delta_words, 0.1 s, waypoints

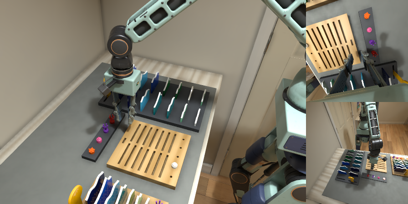R -74 583 601, 1 100 0, -94 0 33, 30. Base. Camera 688, 2 65 76, 100 -4 0

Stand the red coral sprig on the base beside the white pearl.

R left 36 down 5 away 30 tipaway 0 B500500500
